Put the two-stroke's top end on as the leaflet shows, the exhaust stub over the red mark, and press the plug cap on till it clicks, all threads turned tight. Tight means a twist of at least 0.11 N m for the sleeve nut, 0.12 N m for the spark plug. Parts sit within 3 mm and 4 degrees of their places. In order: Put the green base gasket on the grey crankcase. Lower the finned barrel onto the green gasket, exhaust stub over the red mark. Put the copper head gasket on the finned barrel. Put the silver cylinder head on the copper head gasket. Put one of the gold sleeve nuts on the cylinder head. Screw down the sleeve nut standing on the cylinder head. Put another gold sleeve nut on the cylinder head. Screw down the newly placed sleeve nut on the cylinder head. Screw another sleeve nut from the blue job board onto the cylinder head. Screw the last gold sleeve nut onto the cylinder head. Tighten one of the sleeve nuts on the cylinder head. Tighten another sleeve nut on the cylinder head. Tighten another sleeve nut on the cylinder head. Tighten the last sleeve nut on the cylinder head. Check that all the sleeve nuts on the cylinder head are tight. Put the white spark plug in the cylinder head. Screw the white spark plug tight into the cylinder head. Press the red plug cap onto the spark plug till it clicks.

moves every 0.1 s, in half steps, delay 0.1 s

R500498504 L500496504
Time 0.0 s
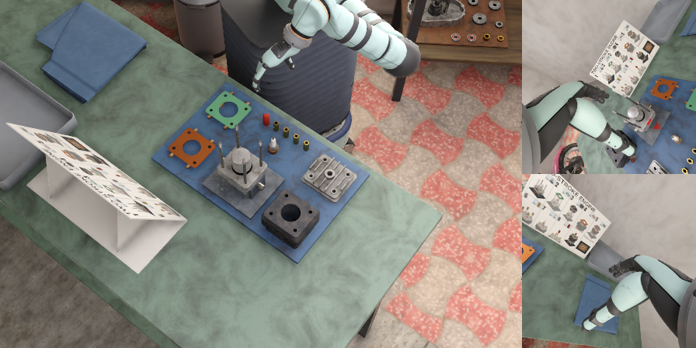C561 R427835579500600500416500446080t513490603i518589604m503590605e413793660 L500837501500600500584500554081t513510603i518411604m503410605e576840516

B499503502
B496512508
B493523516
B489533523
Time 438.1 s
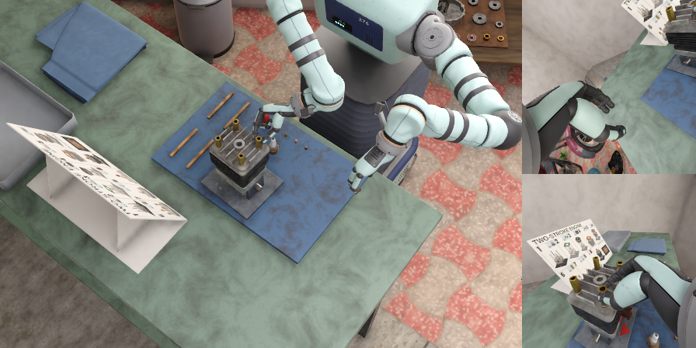C561 R492873481455564438419500558001t512529604i514549606m505538552e502816555 L551862445500600500574500567034t513484604i517437605m504437605e632852474

hold
Rt509528486i506472484
Rt504514495i502485494
Rt499500500i501500500
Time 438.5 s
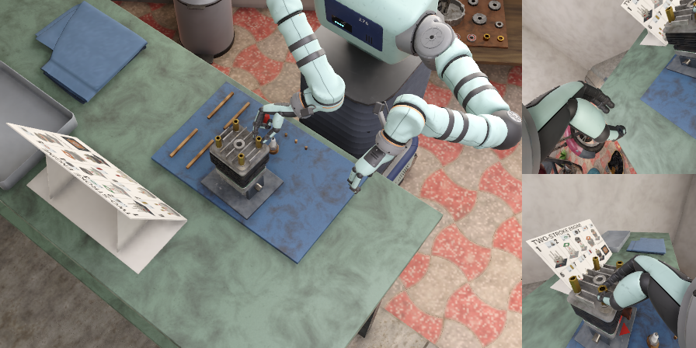C561 R492873481455564438419500558002t512529604i513549606m505538552e502816555 L550862445500600500574500567034t513484604i517437605m504437605e632852474

Rt500499500i501501500
R500498504t500499500i500502500
Rt500499500i499502500
Rt500498500i499503500
Rt501493500i500506500m500500502
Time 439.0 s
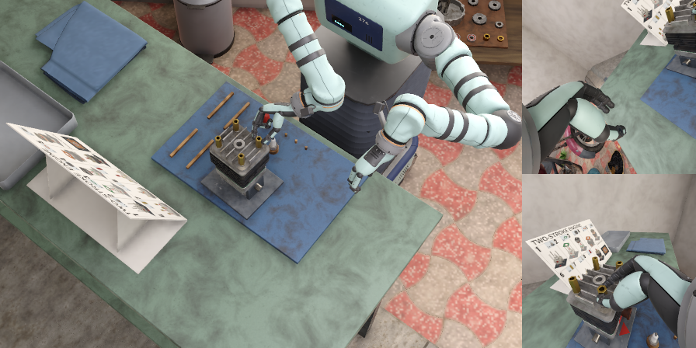C561 R492873481455564438419500559006t512526604i513552606m505538552e502816555 L550862445500600500574500567034t513484604i517437605m504437605e632852474

Rt501494500m500499506
Rt501497500m500499504
Rm500500505
Ri499500499m500500505
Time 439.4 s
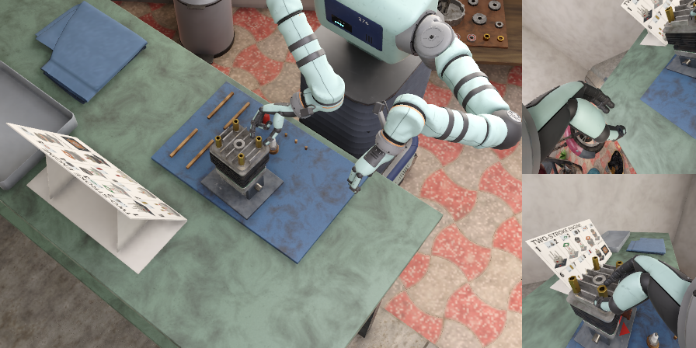C561 R491873481455564438419500559014t512521604i513558606m505537557e502816555 L550862445500600500574500567034t513484604i517437605m504437605e632852474

hold
hold
hold
Rm500500501
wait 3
R498496504500496500500
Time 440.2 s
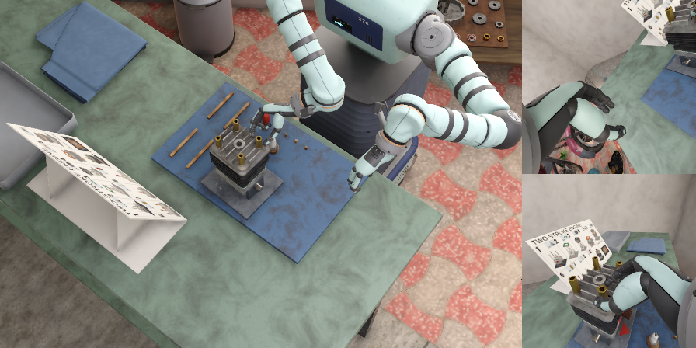C561 R491873481455564438419500558013t512521604i512558605m506537562e502816555 L550862445500600500574500567034t513484604i517437605m504437605e632852474

R498496504500492500500
R498496504498484500500
R498498504498476500500
R496498504500470500500
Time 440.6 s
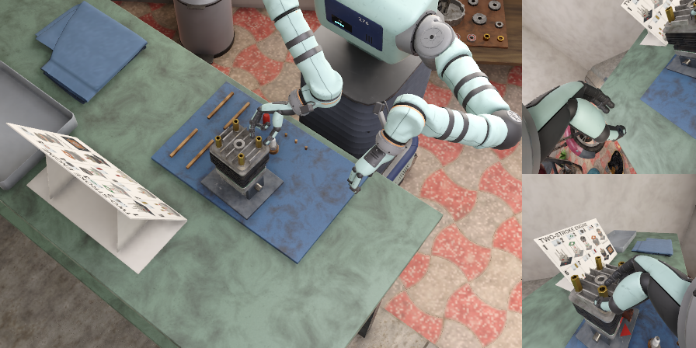C561 R491873481463564432412500548013t512521604i512558605m506537562e498814557 L550862445500600500574500567034t513484604i517437605m504437605e632852474

R494496506500468500500
R494496506500466500500
R496498504500464500500
R496498504500464500500
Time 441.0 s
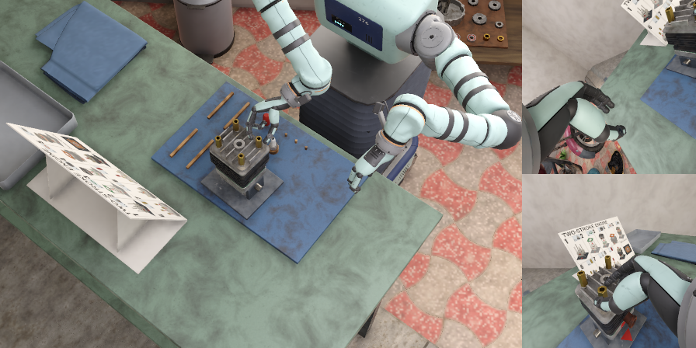C561 R491873481482564425403500523013t512521604i512558605m506537562e488812563 L550862445500600500574500567034t513484604i517437605m504437605e632852474

R496496504500466500500
R496496504500466500500
R496498502500466500500
R494498502500466500500
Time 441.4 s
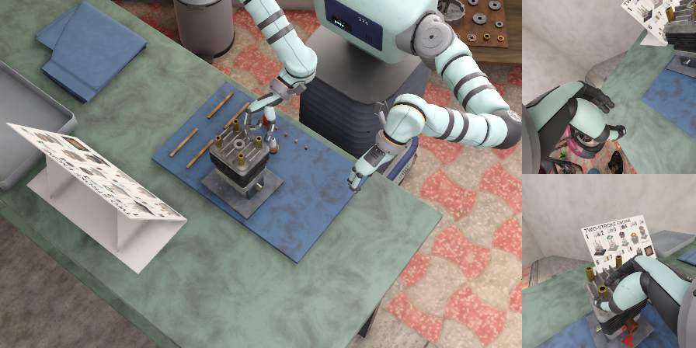C561 R491873481500564423400500500013t512521604i512558605m506537562e480811568 L550862445500600500574500567034t513484604i517437605m504437605e632852474

R494498504500466498500
R496496504498464500500
R496496502498464500500
R494496502500466500500
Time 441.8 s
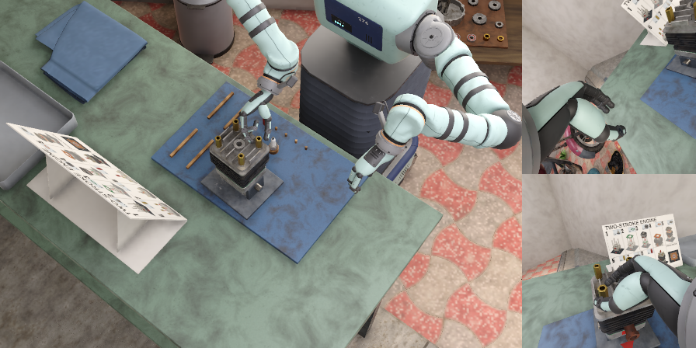C561 R491873481520564426404500473013t512521604i512558605m506537562e470814575 L550862445500600500574500567034t513484604i517437605m504437605e632852474

R494498502500466500500
R496496502500470498500
R498496502500476498500
R498498502500480500500
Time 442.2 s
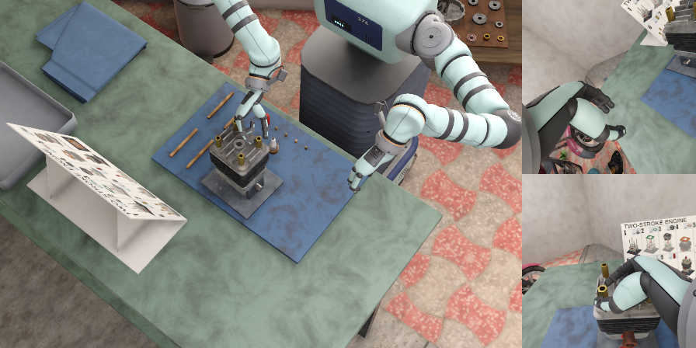C561 R490873481538564433413500451013t512521604i512558605m506537562e461818581 L550862445500600500574500567034t513484604i517437605m504437605e632852474

R498496502498486500500
R498496504498494500500
R500498504500498500500
hold
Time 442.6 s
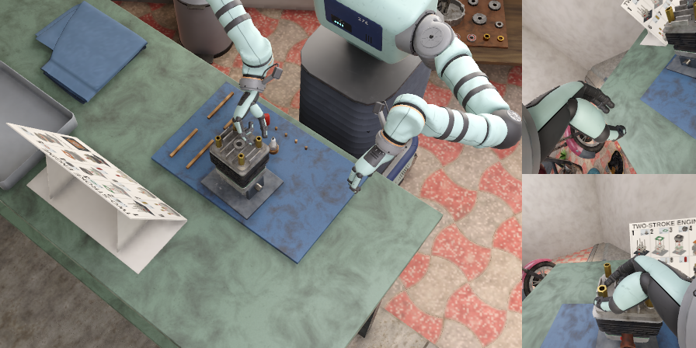C561 R490873481543564436417500444013t512521604i512558605m506537562e458820583 L550862445500600500574500567034t513484604i517437605m504437605e632852474

R500496502
hold
Ri500501500
Rt500505500i500496500
Ri500496500
hold
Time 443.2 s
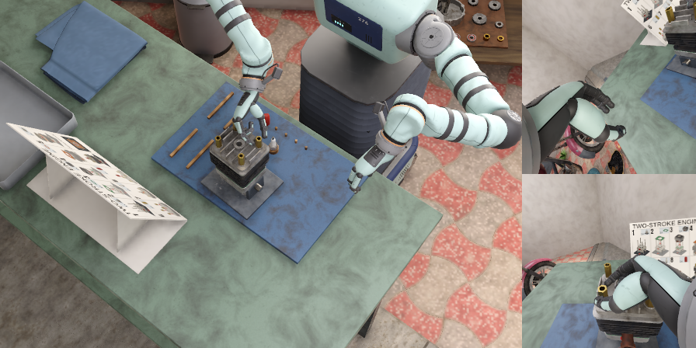C561 R490873481543564436417500444009t513524604i513555605m506537562e458820583 L550862445500600500574500567034t513484604i517437605m504437605e632852474

Rt500504500i500496500
Rt500504500i500496500
Rt500504500i500496500
Rt500499500i500496500
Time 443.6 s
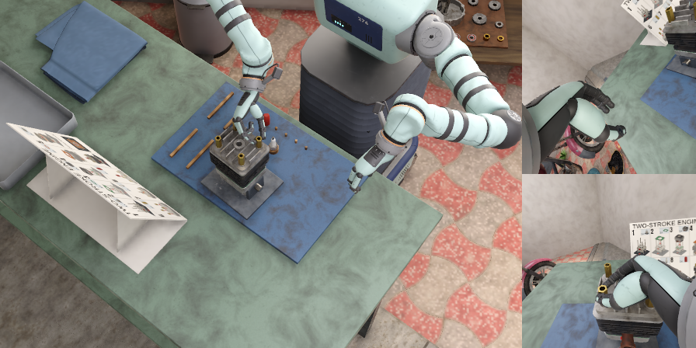C561 R490873481543564436417500444004t513527605i513551606m506537562e458820583 L550862445500600500574500567034t513484604i517437605m504437605e632852474

Rt501506498i501495498
Rt502518493i503484493m500500498
Rt503529487i505475487m500500497
Rt504531485i506473486
Rt504530485m500500497
hold
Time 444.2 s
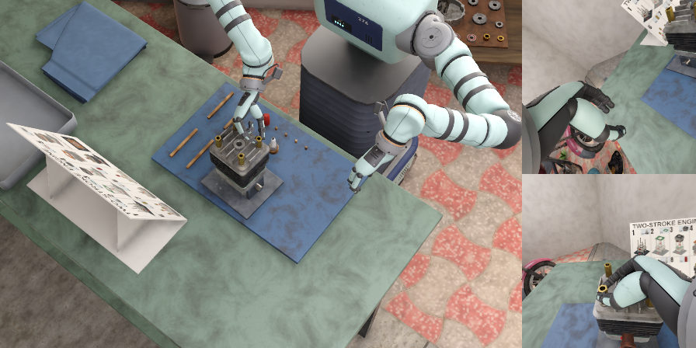C561 R490873481543564436417500444001t513529604i513549605m506537560e458820583 L551862445500600500574500567034t513484604i517437605m504437605e632852474

Rt504529485m500500497
Ri506473485
R500498504500508500500
R502498506500522500500m500500498
R502496506500530500500
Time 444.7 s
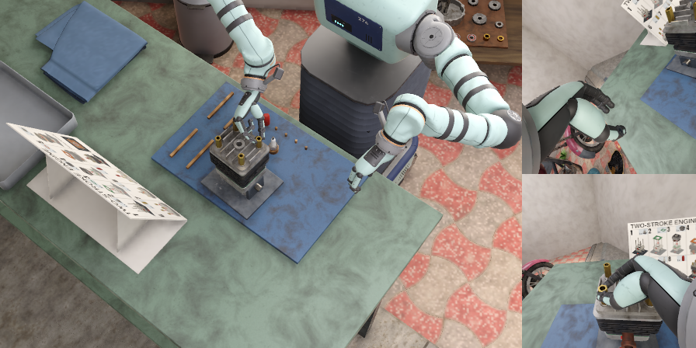C561 R490873481540564434415500448001t512530604i513550605m506537556e459820583 L550862445500600500574500567034t513484604i517437605m504437605e632852474

R502498506500532500500
R502498506500534500500m500500498
R502498506500534500500
R502498504500532500500
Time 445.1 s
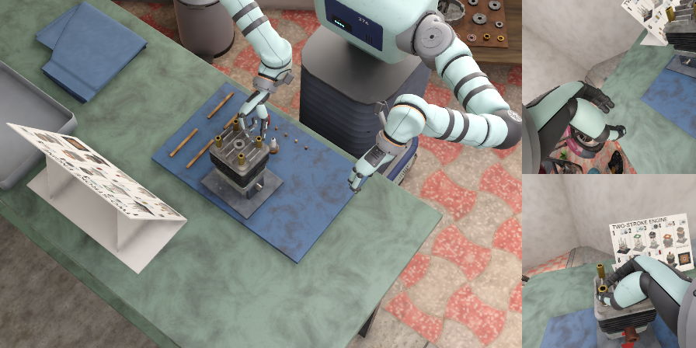C561 R491873481523564426404500471001t510530603i513550605m506537554e465816577 L551862445500600500574500567034t513484604i517437605m504437605e632852474

R502498506500534500500t508527486m500501499
R502498506500534500500
R502498504500534502500
R500498504500526502500
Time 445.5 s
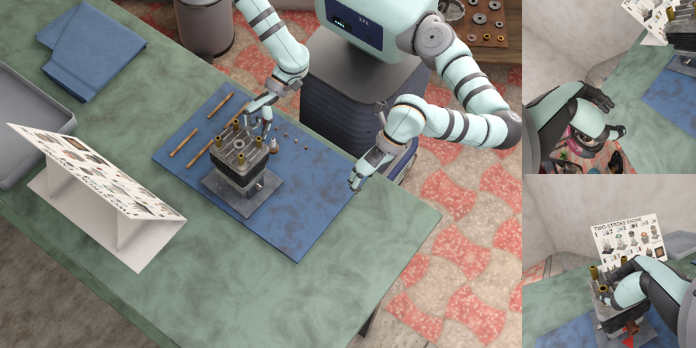C561 R491873481504564423400500495001t509531603i514551605m506538553e474813571 L551862445500600500574500567034t513484604i517437605m504437605e632852474

hold
hold
hold
Rt507527486i505477487
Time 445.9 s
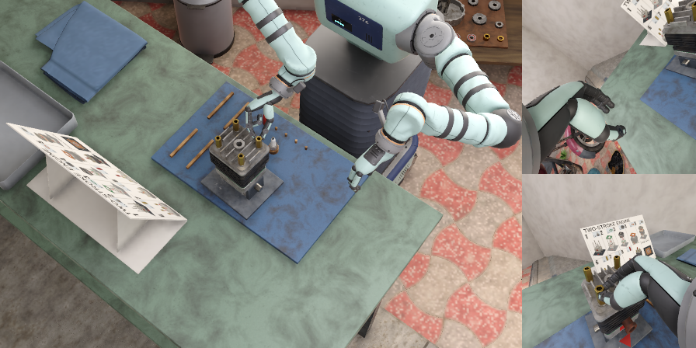C561 R491873482497564423400500503000t511531603i514546604m506538553e479812568 L550861446500600499574500567034t513484604i517437605m504437605e632852474

R502498494
R500498500500500500500
hold
hold
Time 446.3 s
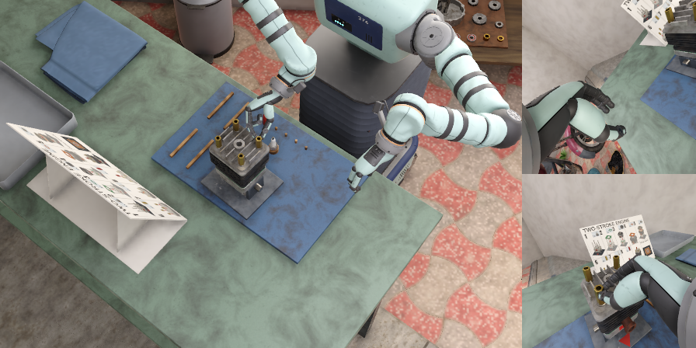C561 R491873483497564423400500504000t512532603i514546604m506538553e479812568 L550862446500600500574500567034t513484604i517437605m504437605e632853474

hold
Rt505516493i503486493
Rt501503499i501497499
Rt500499500i499501500
Rt499499500i497501500
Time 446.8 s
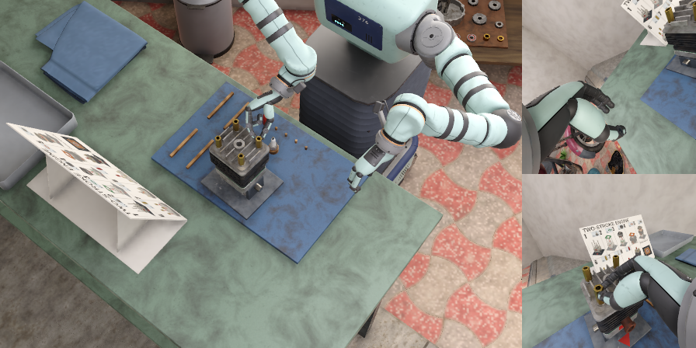C561 R491873483497564423400500504000t512530603i516547604m506538553e479812568 L550862446500600500574500567034t513484604i517437605m504437605e632852474

Rt500499500i499501500
Rt501498500i500502500
Rt501493500i499507500m500499502
Rt502492501i499509501m500498504
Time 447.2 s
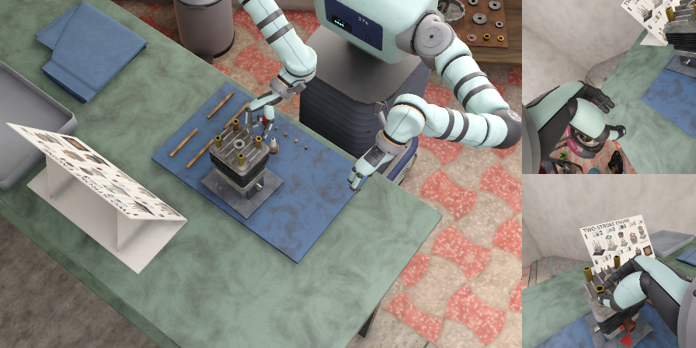C561 R491873482497564423400500504004t511528603i514550604m506538553e479812568 L550862445500600500574500567034t513484604i517437605m504437605e632852474

Rt502493501i499508501m500499506
Rt501497501i500503501m500499506
Rm499500505
Ri500499500
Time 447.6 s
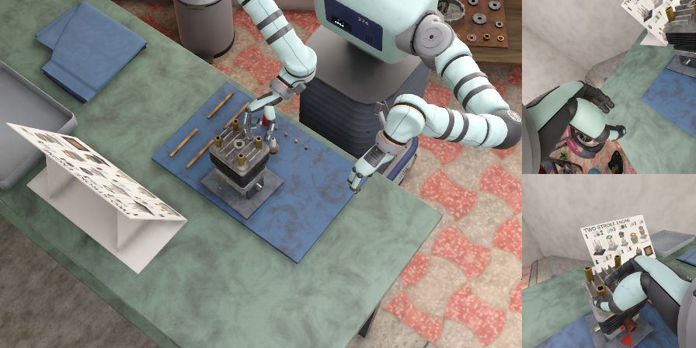C561 R491873482497564423400500504014t513520604i513558605m506536559e479812568 L550862445500600500574500567034t513484604i517437605m504437605e632852474

hold
Rm500501501
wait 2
R500498502500498500500
R500496498500492500500
R500496496498486500500
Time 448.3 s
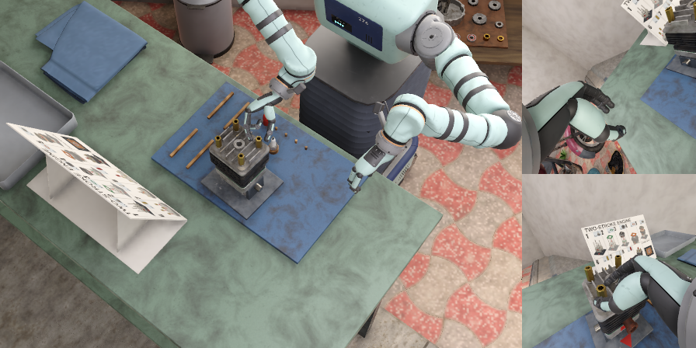C561 R491873481499564423400500501014t513521604i513558605m505537562e478812569 L551862445500600500574500567034t513484604i517437605m504437605e632852474

R498498498498478500500
R496496500500472500500
R496496500500468500500
R498496498500466500500
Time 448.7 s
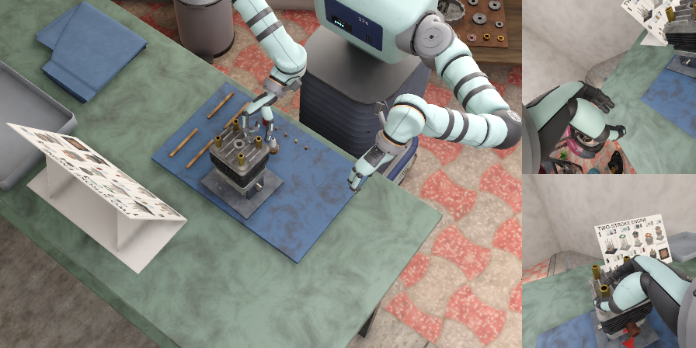C561 R491873480512564424401500484014t513521604i513558605m505537562e473814572 L550862445500600500574500567034t513484604i517437605m504437605e632852474

R498498498500466500500
R496496498500470500500
R496496500500474498500
R498496500500478498500
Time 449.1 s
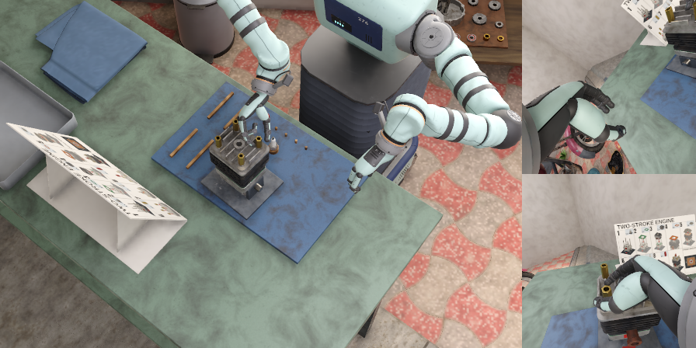C561 R491873479530564430408500461014t513521604i513558605m505537562e464817577 L550862445500600500574500567034t513484604i517437605m504437605e632852474

R500498502500486500500
R500498502498492500500
hold
hold
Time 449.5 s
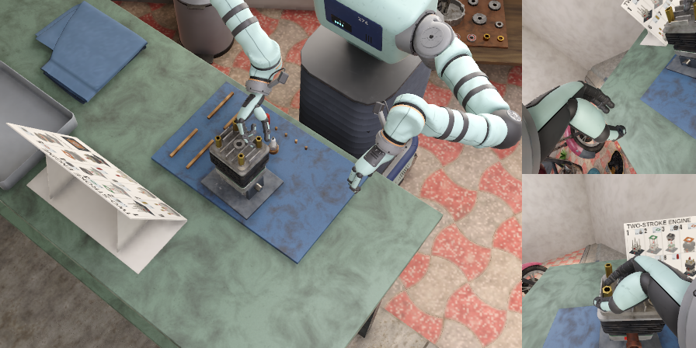C561 R491873479537564433412500452014t513521604i513558605m505537562e461820580 L550862445500600500574500567034t513484604i517437605m504437605e632852474

R498496506500500500500t500502500i500499500
R498496508t500505500i500495500
R498496510
R496496510t500505500i500495500
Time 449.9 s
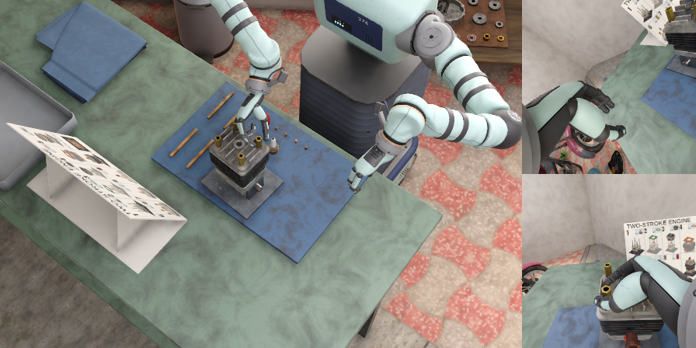C561 R491873480537564433412500452010t513523605i513555605m505537562e460820580 L550862445500600500574500567034t513484604i517437605m504437605e632852474

Rt499504500i500495500
Rt499504500i500495500
Rt500499500i501495500
Rt501506498i501494498
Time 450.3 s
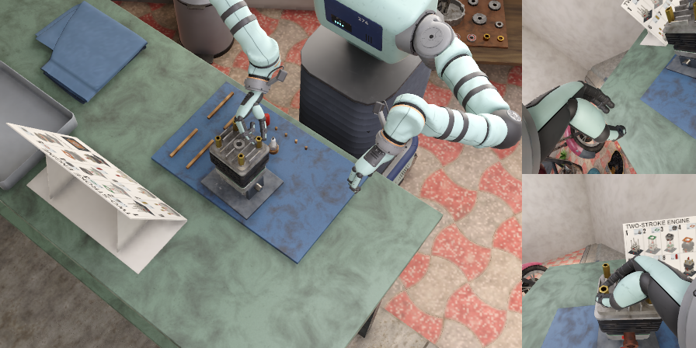C561 R490873480537564433412500452004t513527605i513550606m505537562e460820581 L550862445500600500574500567034t513484604i517437605m504437605e632852474

Rt502518493i503483492m500500498
Rt503529487i505473486m500500497
Rt504530485i506472484
Rt504530485m500500497
Ri506472484
Rm500500497
hold
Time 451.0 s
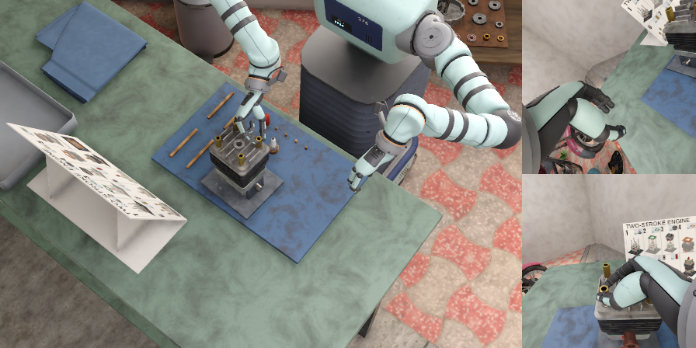C561 R491873480537564433412500452001t513529604i513549605m505537557e460820581 L550862445500600500574500567034t513484604i517437605m504437605e632852474

hold
Rm500500498
R498496504
hold
Rm500500498
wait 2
R500496504500514500500
R502496506500528500500
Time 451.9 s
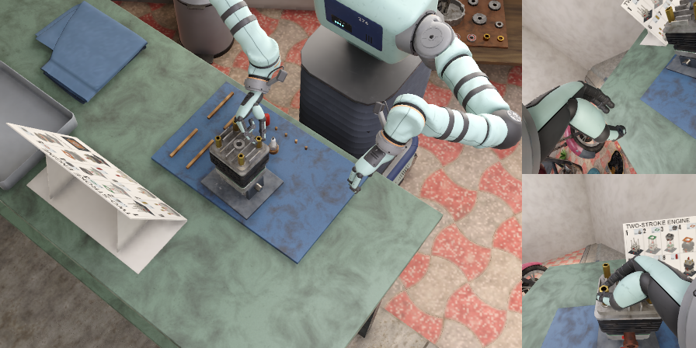C561 R491873480537564433412500452001t513529604i513549605m505537553e460820581 L551862445500600500574500567034t513484604i517437605m504437605e632852474

R502496506500534500500
R502496506500534500500
R502498506500534500500
R500498506500532500500
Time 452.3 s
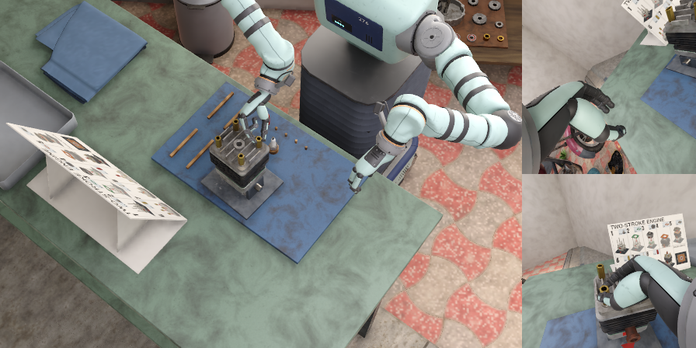C561 R491873480520564426404500473001t511529604i513549605m505537553e467816575 L551862445500600500574500567034t513484604i517437605m504437605e632852474

R498498506500520500500
R498498504
Rt508528486m500501499
hold
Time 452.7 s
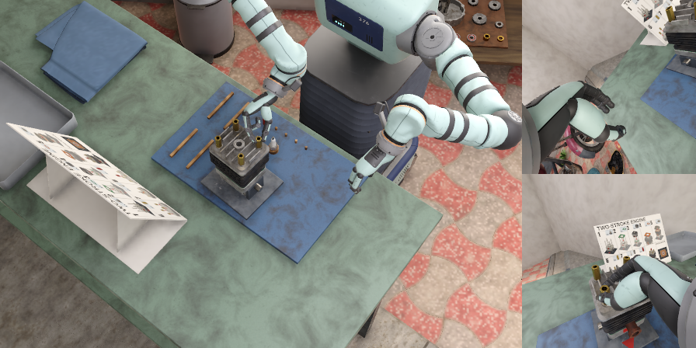C561 R491873480509564424401500488001t510530603i514550605m505537553e472815572 L551862445500600500574500567034t513484604i517437605m504437605e632852474

R498498504
hold
hold
hold
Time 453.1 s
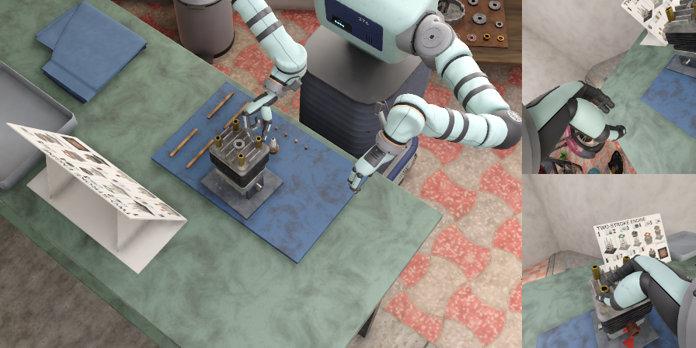C561 R491873480509564424401500488001t510530603i514550605m505538552e472815571 L551862445500600500574500567034t513484604i517437605m504437605e632852474

Rt508524489i505475487
Rt503511497i501489496
Rt499500500i500501500
Rt500499500
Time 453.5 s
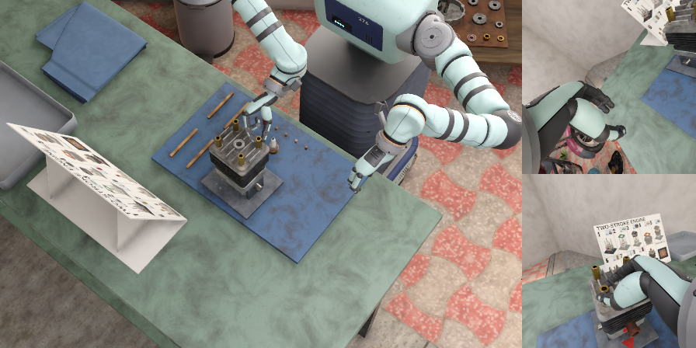C561 R491873480509564424401500488002t511529604i513550605m505538552e472814571 L551862445500600500574500567034t513484604i517437605m504437605e632852474

Rt500499500i500501500
Rt500499500i500502500
R500496502t500496500i500504500m500500501
Rt501494500i500506500m500500502
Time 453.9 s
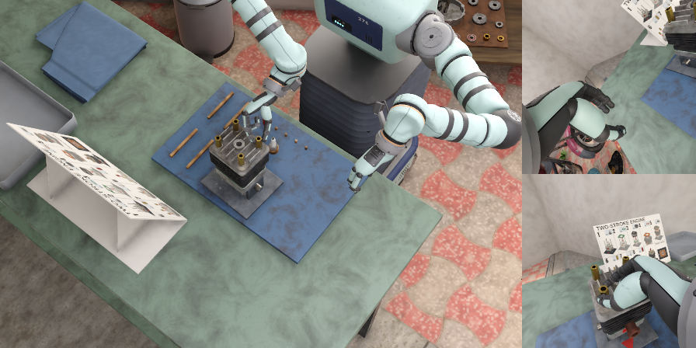C561 R491873481509564424401500488006t510526604i513553606m505538552e472814571 L550862445500600500574500567034t513484604i517437605m504437605e632852474

Rt502494500m500499503
Rt502497500m500500505
Rm500500505
Rm500500505
